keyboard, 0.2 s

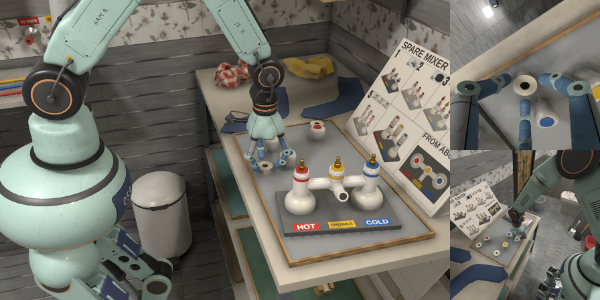R 71 605 867, 0 100 0, 74 0 67, 47, tips 0 -32 147, 27 16 146, -27 16 147. Base. Camera 645, -3 54 84, 100 6 0

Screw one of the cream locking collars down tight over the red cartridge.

> f8
